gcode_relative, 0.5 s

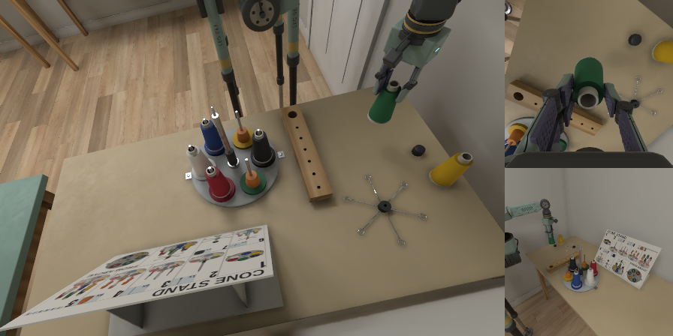R 594 238 203, 0 1 -100, 87 50 0, 40. Base. Camera 973 -106 646, -50 -2 -87, 18 97 -13

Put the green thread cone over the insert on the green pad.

G91 G1 X19.2 Y-121.8 Z59.8 A0.0 B0.0 C0.0 S0.4
